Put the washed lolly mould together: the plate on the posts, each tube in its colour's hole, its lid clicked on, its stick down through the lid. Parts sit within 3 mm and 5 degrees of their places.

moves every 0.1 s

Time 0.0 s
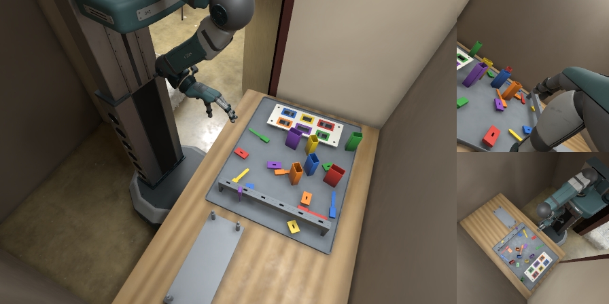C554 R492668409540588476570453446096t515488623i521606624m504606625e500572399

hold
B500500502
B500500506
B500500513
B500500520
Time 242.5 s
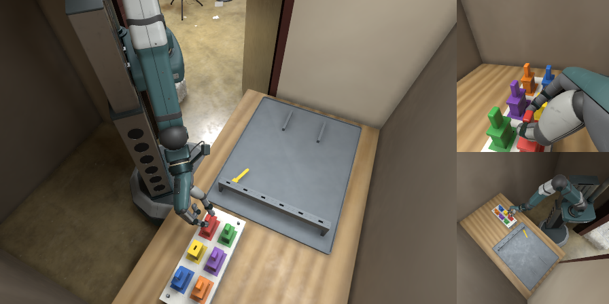C554 R483673320563571468454501411008t515530624i515562626m506544571e450562407

Rt500499500i500501500m500500501
Rt500497500i500503500m500500501
R500500500t500495500i500506500
Rt500494500i500506500m500500501
Rt500497500
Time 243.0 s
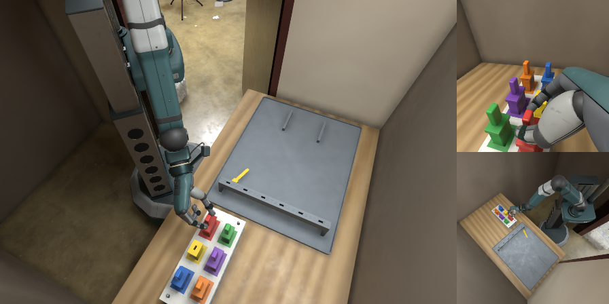C554 R483674320563571468454501411015t515525624i515567626m506544572e450562406

Ri500501500m500500502
Rt500501500
Rm500499501
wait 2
R500485500501498503500t500496500i500504500
R501468500502496506500
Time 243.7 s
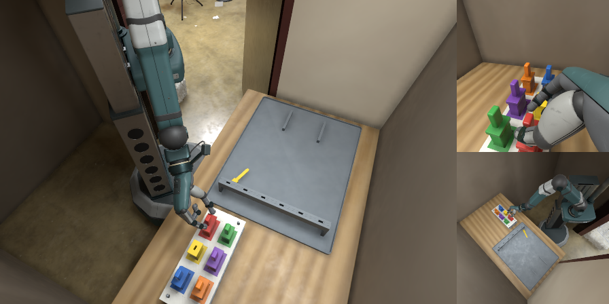C554 R483670320561573470455500411018t515523625i515570626m506543574e449561408

R503448502504493510500t500497500
R505435505506489514500
R508428509507484519500
R511430516506479522500
R514440523505476522500
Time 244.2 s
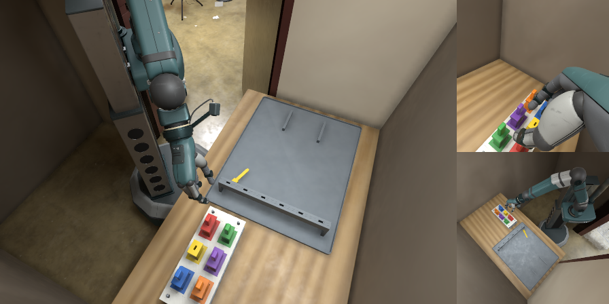C554 R486637326541591491480499402021t515522625i515573626m506543574e445544428

R516453529503474521500
R519472535501473520500
R520490539499472518500
R520508538497471517500
R519519535496471517500
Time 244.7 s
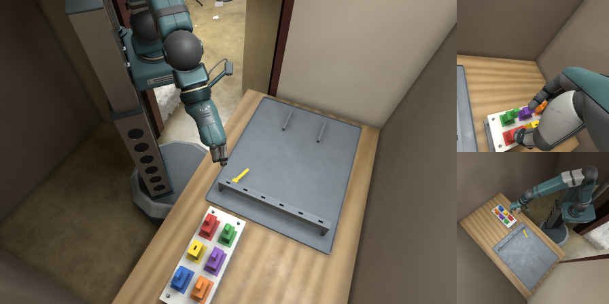C554 R493630345509600502530499405021t515522625i515573626m506543574e444539441

R517528531495471516500
R516533528493471515500
R514538526491472514500
R512541524489472513500
R510545523487473512500
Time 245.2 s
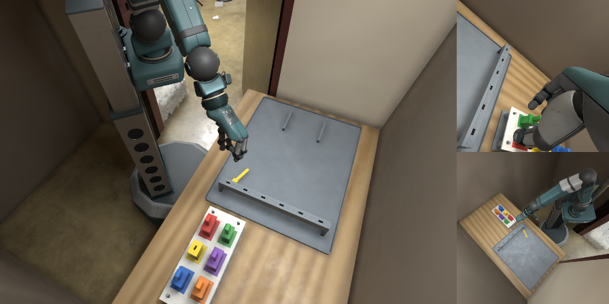C554 R499649357485597484573500432021t515522625i515573626m506543574e448540441

R509551522485473511500
R508559520483474511500
R507565518481476510500
R505570515481479507500
R503570512483483505500
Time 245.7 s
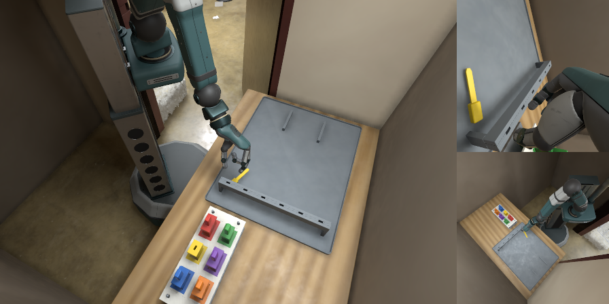C554 R502681365483583447595500469021t515522625i515573626m506543574e462551426

R501558508487489504500
R501541505492493502500
R501522503496497500500
hold
hold
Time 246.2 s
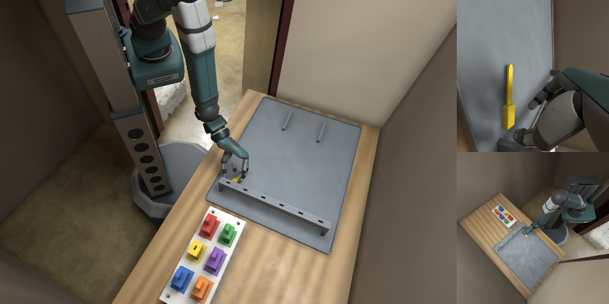C554 R502696366486577438597500477021t515522625i515573626m506543574e472566414

R500499500500500500500
R500501500
R500507499
R501514499
R500517500
R500516500t500506500i499494500
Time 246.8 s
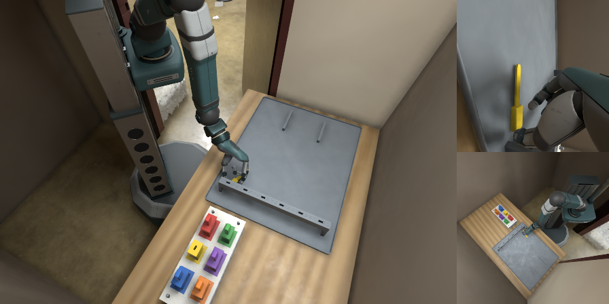C554 R502700366485577438597500477021t515522625i515573626m506543574e474570412

R500510500
Rt500506500i500494500
Rt501504499i501495499
Rt501504499i501495499m500500498
R500501501497498501500
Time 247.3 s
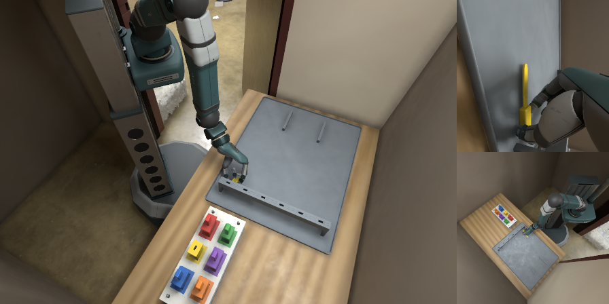C554 R502703366486577438597500477011t515529624i515566625m506543573e475572410

R500501501494496501500m500500498
R500500500499499500500i500499499
R500499499507504499500t500499500i500501500m500500501
R500499497514510497500t500498500i499503500m500500502
R500498496518514495500t500498501
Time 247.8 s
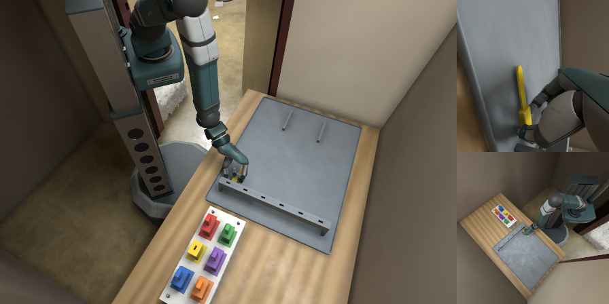C554 R502703366484580442596500474010t515529624i515565625m507543573e474571411

R499498494518517494500t501498501i500503501m500500502
R498498493516517493500t501504501i500497501
R498499493513515494500t501505500
R498500494509511496500t501506500i501494500
R498501496504506498500t501507499i501492499
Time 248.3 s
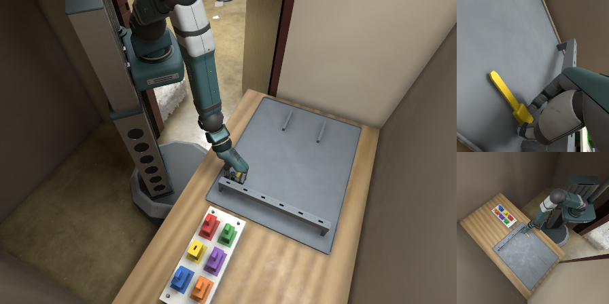C554 R501702364482594470586500449007t515531625i515564626m507543574e471567412

R498501498501502499500t500502499i500496499
Rt500503499i500496499m500500498
hold
R500501500501501500500m500500497
R502501502504505498500
